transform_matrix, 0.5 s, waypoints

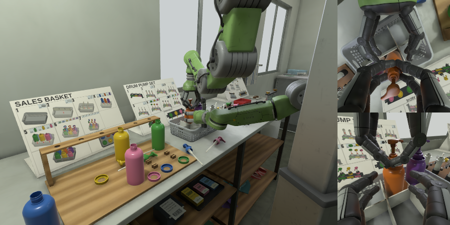R 528 138 945, 97 9 -24, 9 -100 0, 68, tips 18 -42 147, 18 42 147, -18 42 146, -18 -42 147. L 554 141 988, 0 0 -100, 1 100 0, 0, tips 18 8 141, 18 -3 139, -18 -19 145, -18 19 145. Base. Camera -375 493 1276, 92 -22 -31, -23 -97 0
right matrix: 0.242 0.088 0.966 0.528 0.020 -0.996 0.086 0.138 0.970 -0.001 -0.243 0.945; gripper: 0.068; thumb: 0.018 -0.042 0.147; index: 0.018 0.042 0.147; middle: -0.018 0.042 0.146; ring: -0.018 -0.042 0.147
left matrix: -1.000 0.009 -0.002 0.554 0.009 1.000 -0.004 0.141 0.001 -0.004 -1.000 0.988; gripper: 0.000; thumb: 0.018 0.008 0.141; index: 0.018 -0.003 0.139; middle: -0.018 -0.019 0.145; ring: -0.018 0.019 0.145
base: 0.000 0.000 0.000

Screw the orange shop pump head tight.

right matrix: 0.242 0.088 0.966 0.528 0.021 -0.996 0.086 0.138 0.970 -0.001 -0.243 0.946; gripper: 0.069; index: 0.018 0.043 0.147; middle: -0.018 0.043 0.146
left matrix: -0.981 -0.196 -0.002 0.554 -0.196 0.981 -0.005 0.137 0.003 -0.005 -1.000 0.989; gripper: 0.022; thumb: 0.018 0.019 0.146; index: 0.018 -0.019 0.146; middle: -0.018 -0.019 0.146; ring: -0.018 0.019 0.148
